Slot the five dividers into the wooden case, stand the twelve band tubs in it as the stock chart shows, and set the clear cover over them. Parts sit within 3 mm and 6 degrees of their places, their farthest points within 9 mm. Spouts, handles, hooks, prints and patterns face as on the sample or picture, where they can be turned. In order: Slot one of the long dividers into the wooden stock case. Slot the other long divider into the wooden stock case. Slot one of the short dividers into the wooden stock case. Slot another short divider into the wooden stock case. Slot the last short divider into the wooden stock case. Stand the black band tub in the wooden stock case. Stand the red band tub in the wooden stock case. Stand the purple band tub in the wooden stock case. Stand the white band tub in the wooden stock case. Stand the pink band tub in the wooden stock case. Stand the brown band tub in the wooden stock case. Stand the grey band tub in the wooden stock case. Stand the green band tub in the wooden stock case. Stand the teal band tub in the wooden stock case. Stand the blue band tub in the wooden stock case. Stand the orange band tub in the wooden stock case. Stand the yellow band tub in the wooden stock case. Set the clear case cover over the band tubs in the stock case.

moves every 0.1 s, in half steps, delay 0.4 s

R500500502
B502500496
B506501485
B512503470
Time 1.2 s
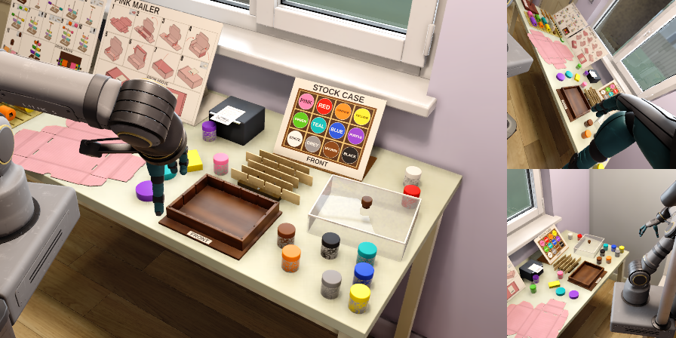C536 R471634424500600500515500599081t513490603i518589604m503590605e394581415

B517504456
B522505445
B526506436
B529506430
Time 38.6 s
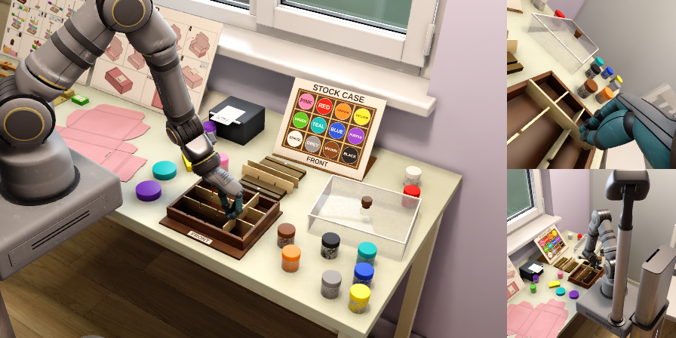C536 R491710503500600500585500447000t511535604i519541605m503542605e445590496

R504512502
R500514500
R500518500
R500518500
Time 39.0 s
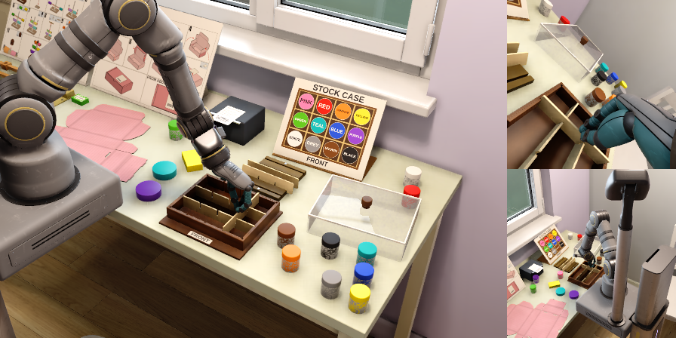C536 R496711509500600500585501447000t511535604i519541605m503543605e447592499

R500516500
R500514500
R500512500
Rt501509497i500498499m500500501
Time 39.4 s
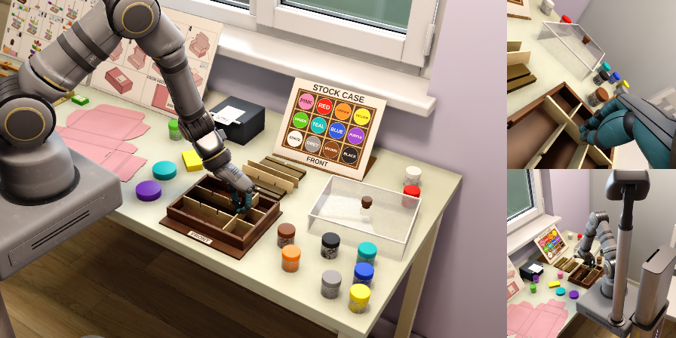C536 R496713509500600500585500448000t511535604i518541605m503541604e448594500

Rt502514495i499494497m500499500
Rt502509497i499497499m500501501
Ri499499499
R498504502t502509497
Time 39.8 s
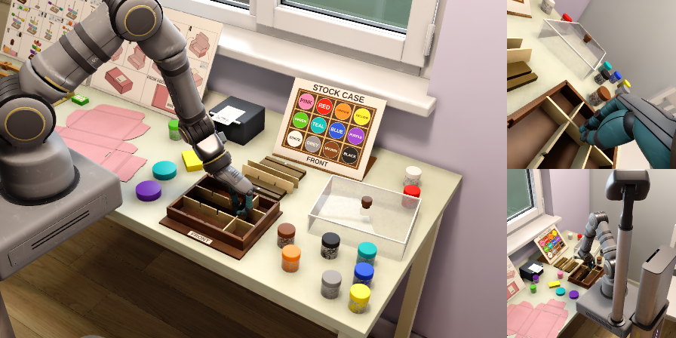C536 R497714509500600500585500448000t511534604i518540605m504541603e449595500

R502482508500492502500t502505499i500501500m500503502
R508460520500480502500t502498500i500507501m500507502
R521452546500456500500t502494500i500511501m500508501
R529458568500432500500t502493500i500509500
R535476584500416500500i500507499m500504500
R539488587500412500500
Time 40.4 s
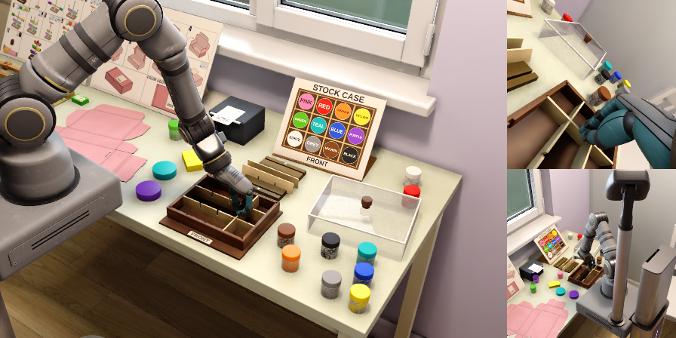C536 R497714510500600500586501449000t511535604i518540605m504542604e449595500

R539498587500412498500t500499500
R539498587502412498500
R539498589502412500500
R539498589502412500500
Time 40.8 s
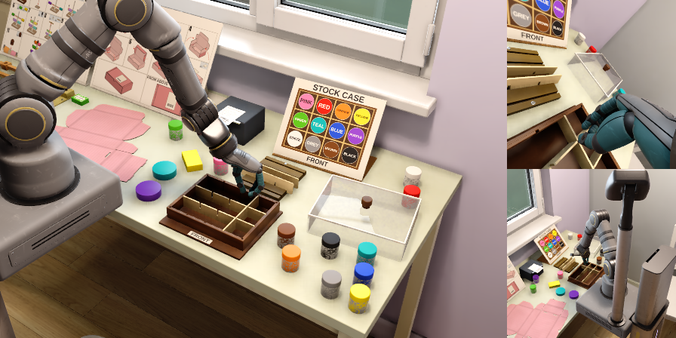C536 R501706520499600500599501483008t513529604i518549605m504550605e445591499

R541508587502412500500
R539520581502416500500
R531534562502434500500
R521540542502456500500
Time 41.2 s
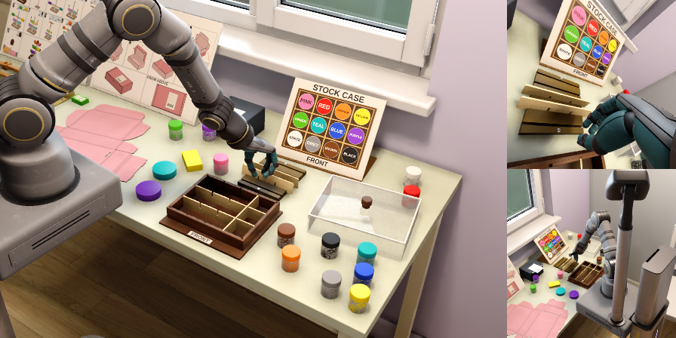C536 R508706536500600499593500537010t513528604i518551605m504551605e450595497

R510530520502478500500
R504514508
hold
hold
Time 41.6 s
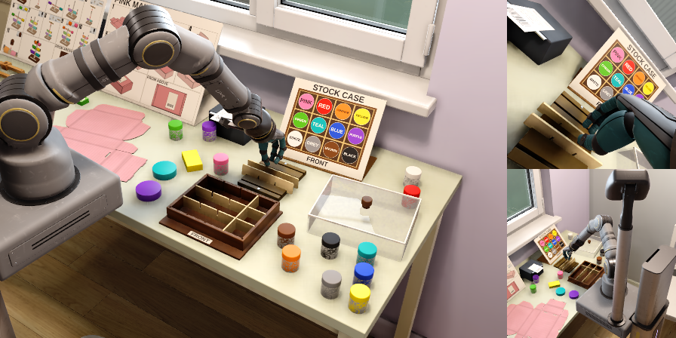C536 R515709551500600499562501578010t513528604i518551605m504551605e458607493

hold
hold
R500510500
R500520500
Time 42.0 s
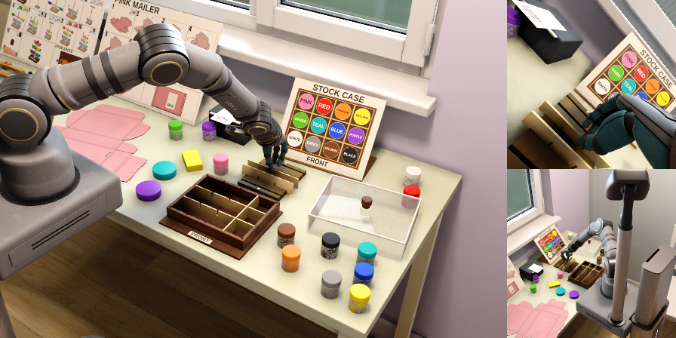C536 R516713554500600500554500584010t513528604i518551605m504551605e461613492

R500524500
R500522502
R500516500
R500510500
hold
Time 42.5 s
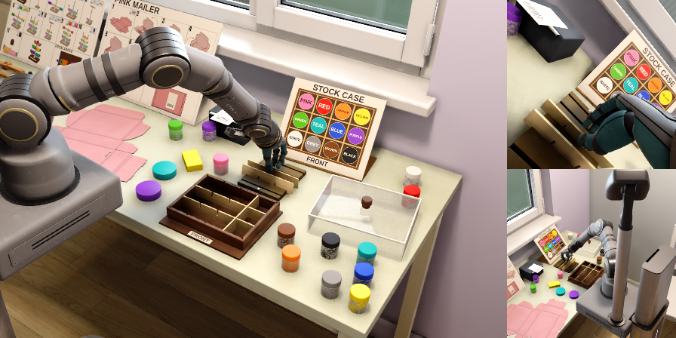C536 R516715554500600500554500584010t513528604i518551605m504551605e461614492

hold
hold
Rt500502500i500498500m500498500
Rt500505500i500496500m500496500
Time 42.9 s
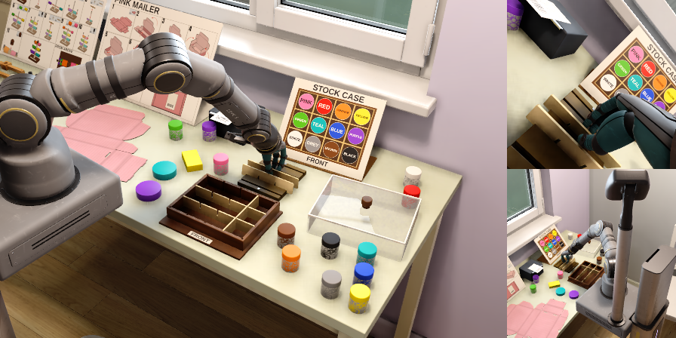C536 R516718554500600500554500584010t513528604i518551605m504551605e462617492

hold
Rt500504500i500496500m500496500
Rt500504500i500496500m500496500
Ri500495500m500496500
Rt500502500i500498500m500500499
Rt500506498i499498499m500499499
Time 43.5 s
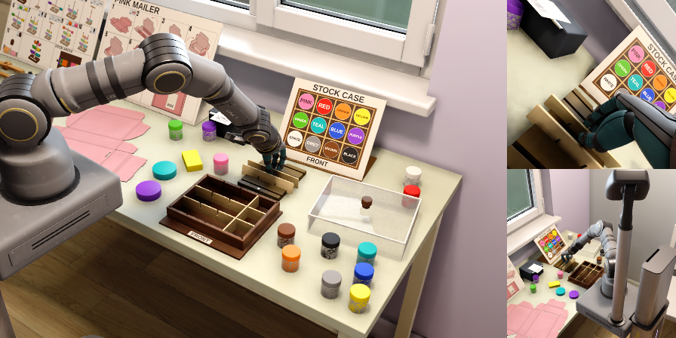C536 R516718554500600500555500584004t513532604i518548605m504548605e462617492

Rt501511496i499496498m500498499
Rt501512495i499494497m500497499
R500496500i500492497m500495498
R500472500t501510496
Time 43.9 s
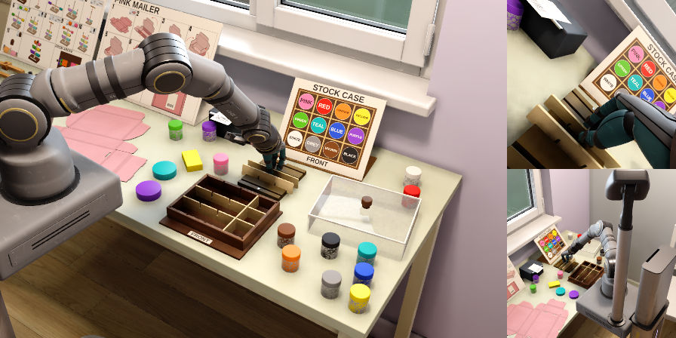C536 R516718554500600500555500584000t513532605i518545606m503545605e462617492

R498446498500502500500
R490424488500516500500i499493497
R478418472500534498500
R463434455502556498500
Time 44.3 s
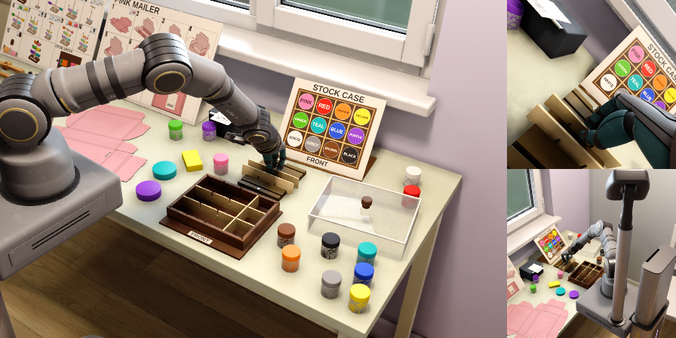C536 R516718554500600500555500584000t513534604i518545605m503546605e462617492

R453460441502574498500e438412521
R447484433502582498500e440432529
R445494429500584498500e444448533
R445500427500586496500
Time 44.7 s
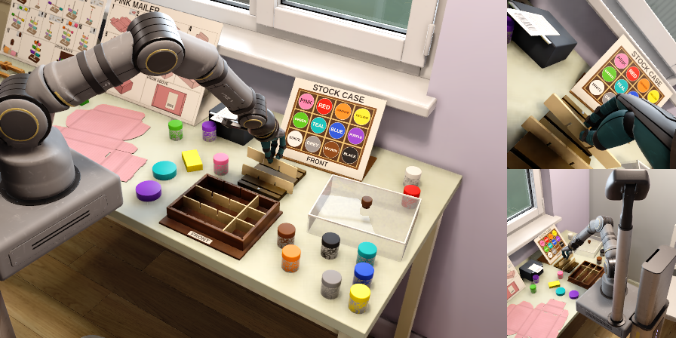C536 R514706552500600500562500579000t513534604i518545605m503545605e458605492

R445500427500586496500
R443504427498586496500
R443506429498584496500
R443516431498584496500
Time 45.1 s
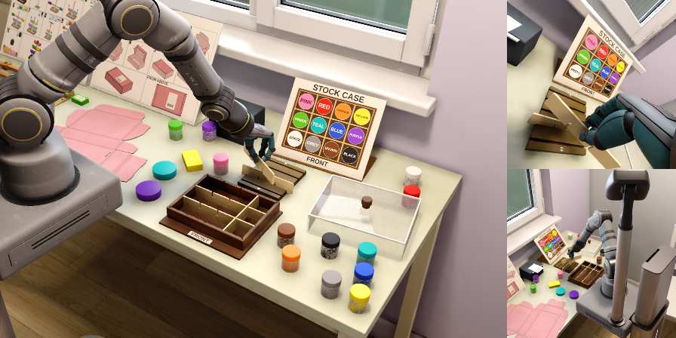C536 R505701541502600502591497541000t513534604i518545605m503545605e447591496

R447526435498580498500
R459536451498562500500
R474540468498540500500
R488530486498520500500
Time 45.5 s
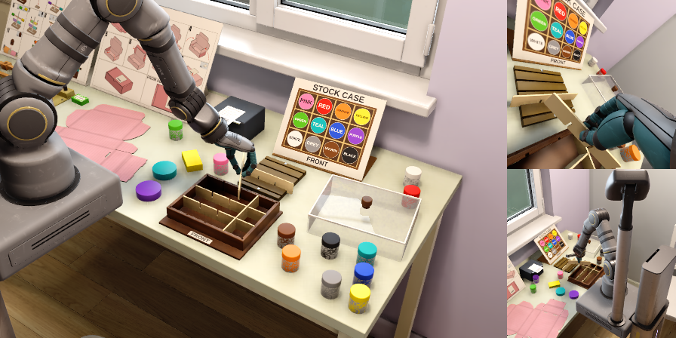C536 R495701527506600500599494489000t513534604i518545605m503545605e440587501

hold
hold
hold
hold
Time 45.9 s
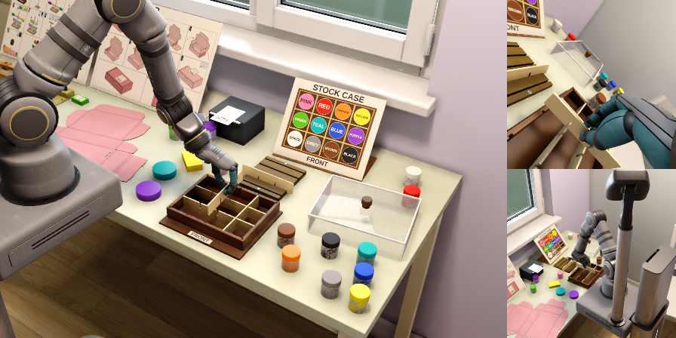C536 R487706518506600497586493450000t513534604i518545605m503545605e442590504

R500500500
R500502500498500502500
R500506500496498502500
R502506500496498502500
R502506500
R500506500
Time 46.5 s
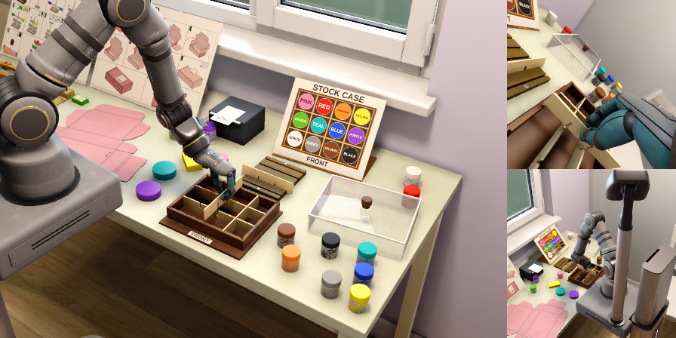C536 R487708517506600496585493447000t513534604i518545605m503545605e443591505

R500508500
R500510500
R500510500
R500508500
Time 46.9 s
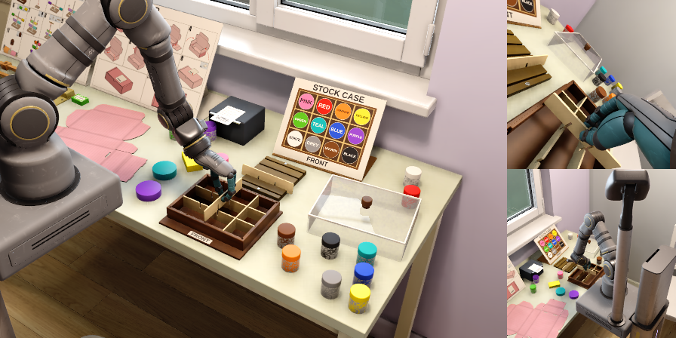C536 R487710517505600494585493448000t513534604i518545605m503545605e443592506

hold
hold
hold
R502508500t502518493i499488495m501493497
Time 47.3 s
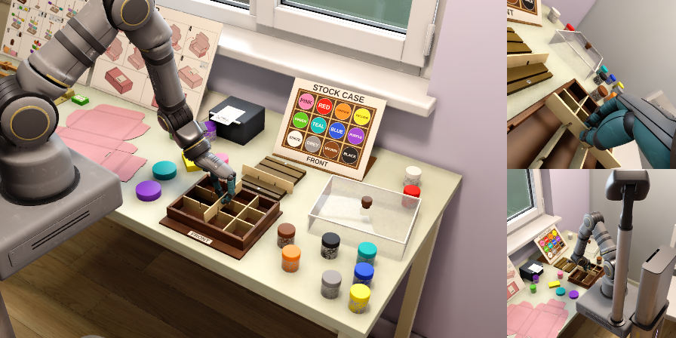C536 R487711517505600494585493448000t513534604i518545605m503545605e444593506

R502514500t503527487i498483491m501490495
R502522502t503528486i498482491
R502526502
R500530502e518524504
R500528500t504527486e516524504
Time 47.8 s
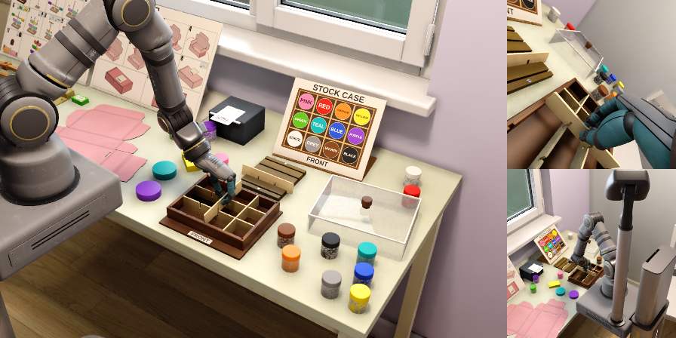C536 R487712517505600494585493448000t513534604i519544605m503545605e444594507

R500526500
R502522500
hold
R500512498
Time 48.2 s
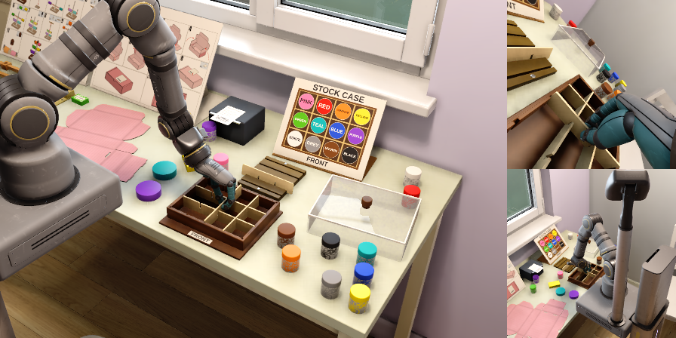C536 R487716517505600494585493448000t512535604i517544605m503545605e446597508

hold
hold
R500506498t503521490i500486493m501492496
R500502498t501507497i500495498m500497498
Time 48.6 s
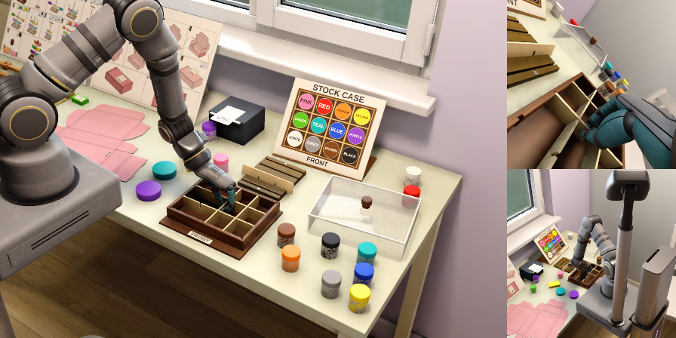C536 R487718517506600494585492448000t512535604i517544605m503545605e448599508

Rt500499500i500501500m500501500
Rt500499500m500501500
R500502500t500499500i500502500m500502500
R502496500t500498500i500502500m500502500
R502476500500498500500t500497500i500504500m500504500
R504454504500494500500t500497500i500503500
R514440518500474502500
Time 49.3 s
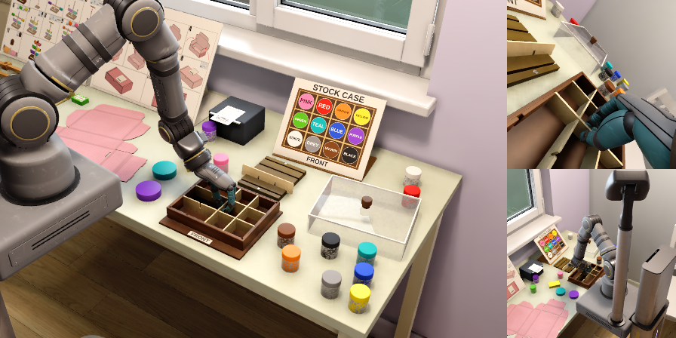C536 R487718517505600494585493448001t512533604i516546605m503546605e448599508

R528442534500452502500t501498500i501501500
R541458547502434502500
R545476553502426504500
R547492555502422504500
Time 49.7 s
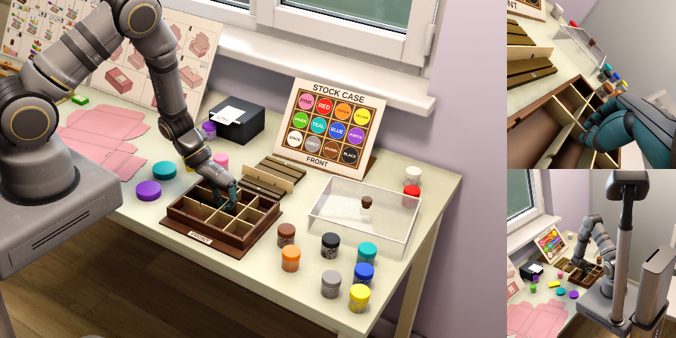C536 R487715517505600494586493449007t512530604i516549605m503550605e446596507

R547498557502420504500
R547500557502420504500e533516462
R547500557502420506500
R547498557502420506500
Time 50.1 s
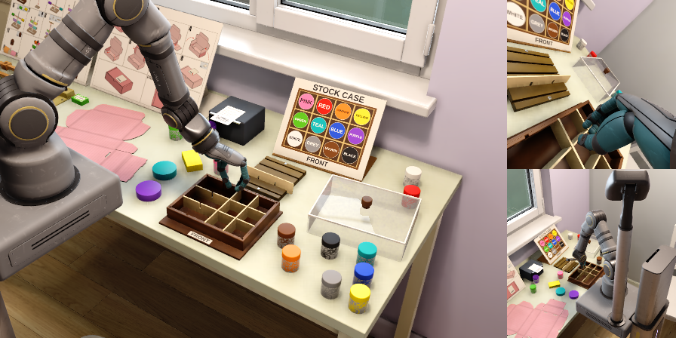C536 R493706524505600497598494483010t512528604i517550605m503550605e442590503

R547500557500420504500
R549510557500420504500
R547522553500426502500
R539532539502444502500
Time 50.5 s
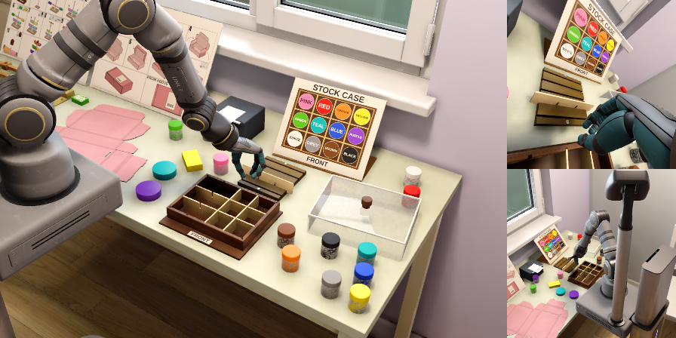C536 R501706535503600499595497532010t513528604i517550605m503550605e447592498

R524536526502464502500
R512526514502482500500
hold
hold
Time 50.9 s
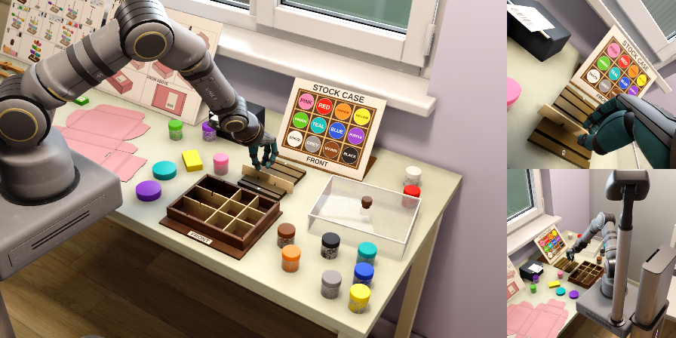C536 R510708545500600499568500574010t513528604i517550605m503550605e456602489

hold
hold
hold
hold
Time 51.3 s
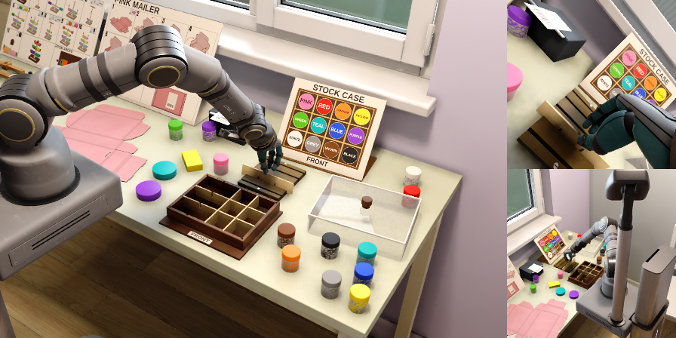C536 R513713549500600500554500584010t513528604i517550605m503550605e461611486

R498500502
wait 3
R502510498500500502500
R502520498
R502524498
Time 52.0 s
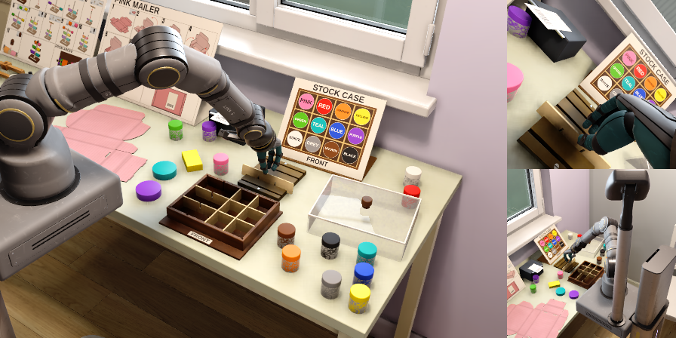C536 R513713549500600500555500584010t513528604i517550605m503550605e461611486

R500522500
R500516500
R500510500
hold
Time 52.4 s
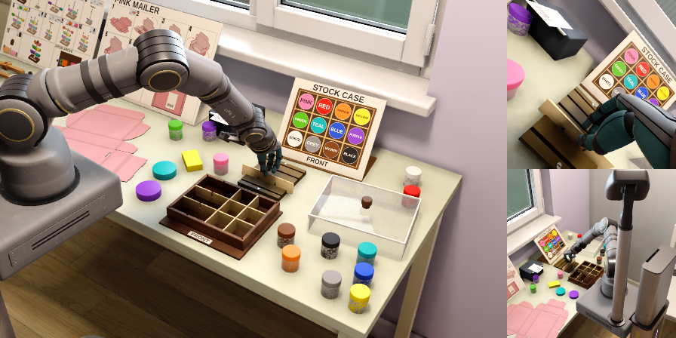C536 R513715549499600500555500584010t513528604i517550605m503550605e462612486

hold
hold
hold
Rt500503500i500498500m500497500
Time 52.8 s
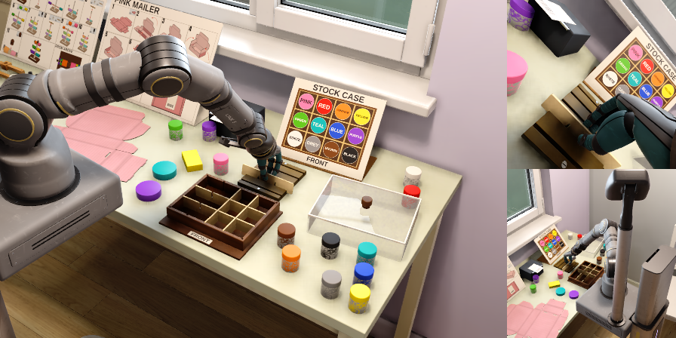C536 R513718548499600500555500584010t513528604i517550605m503550605e463615486

Rt500505500i500496500m500495500
R500500500t500505500i500496500m500495500
Rt500505500i500495500m500495500
R500496500t500499500i500495500m500495500
R498476500t500502499i500498500m500499499
R494450496500506500500t501507498i500498499m501499499
R478424486500524500500t501512496i500497498m501499498
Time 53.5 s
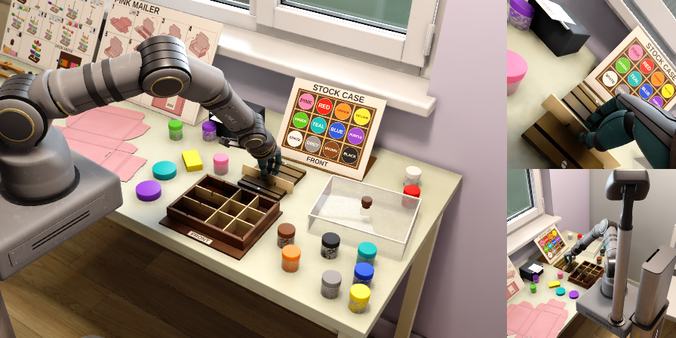C536 R513718548500600500555500584002t513531605i517547605m503546605e463615486

R462416475500546500500t501513495i500495497m501497498
R445434463500564500500t501510496i500494497m500496498
R437462457500576500500t501510497i499493497m500495498
R435484453500580498500e421436575
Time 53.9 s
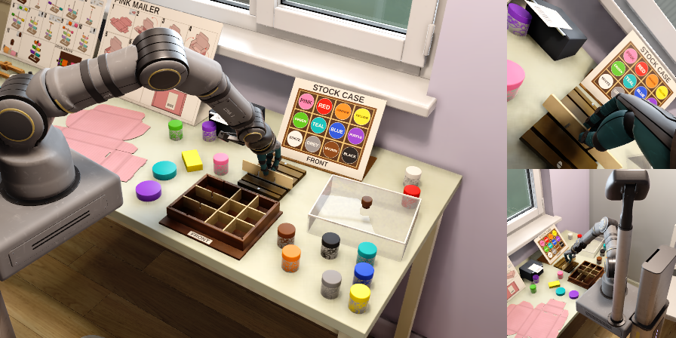C536 R512712548500600500557500582000t513532605i517545606m503545605e462612485

R435494453500582496500
R435500451500582494500
R433502451500582494500
R433502451498582494500
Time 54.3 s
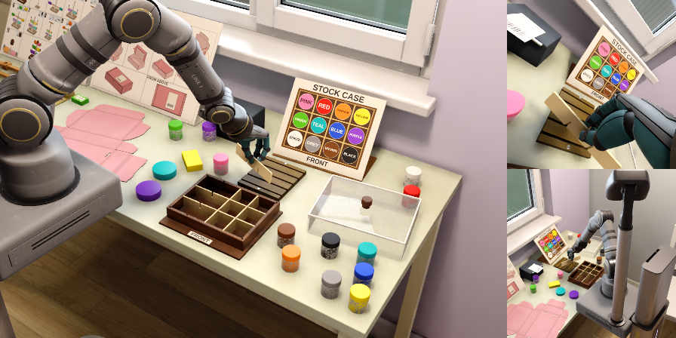C536 R502702542500600501584500554000t513534604i517545605m504545605e449593493

R431504453498582496500e466494530
R431514453496582496500
R435526457496578498500
R452536467496558500500
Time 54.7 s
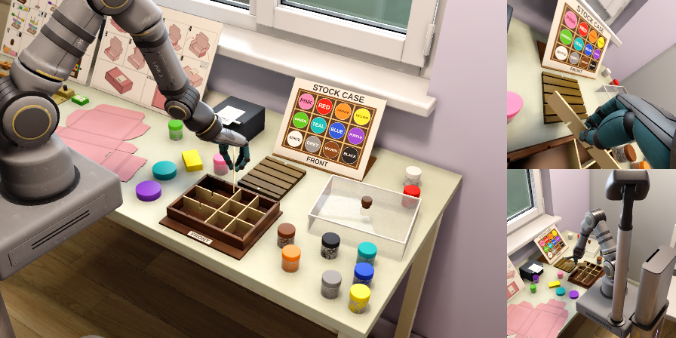C536 R491701533504600502600496506000t513534604i517545605m504544605e437586504

R470540480498538500500
R486530490
hold
hold
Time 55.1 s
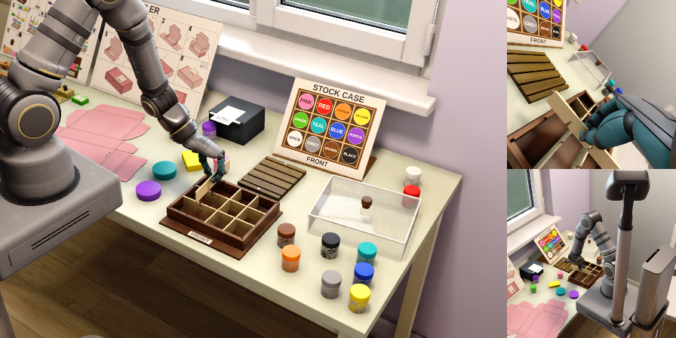C536 R479704525506600498590493458000t513534604i517545605m504544605e433586510

hold
hold
hold
hold
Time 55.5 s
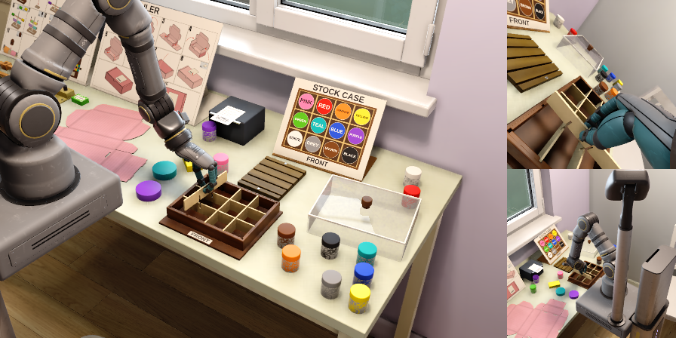C536 R476709523506600497585493448000t513534604i517545605m504544605e435590514

R502500500
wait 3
R500500496500490500500
R500500496500482500500
R500502496500482500500
hold
R500504500
R500506500t500510496m500497499
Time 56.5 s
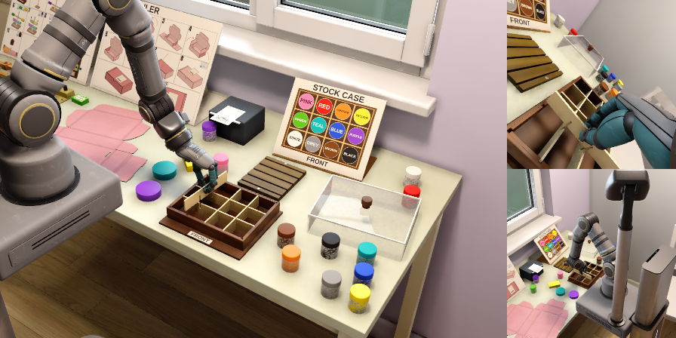C536 R476709523506600497586493449000t513534604i517545605m504544605e435590513

R500508500
R502508500
R502508500
R502508500
